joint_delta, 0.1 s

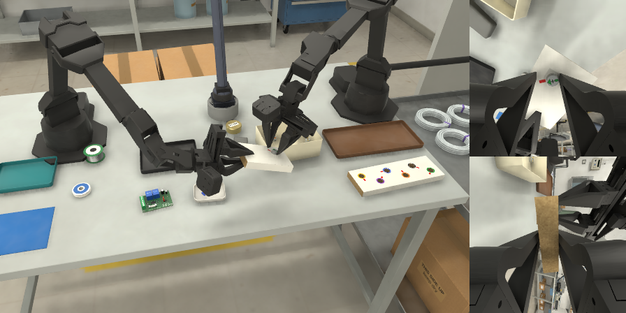R joints 38 28 99 97 55 -39, 383 -8 983, -9 96 -26, -10 25 96, 18. L joints 51 20 83 8 62 -11, 356 62 979, 7 -28 -96, 86 50 -9, 30. Camera 1032 -176 1562, -74 15 -65, 20 98 0

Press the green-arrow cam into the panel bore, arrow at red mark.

R500500500500500500489 L500500500500500500501
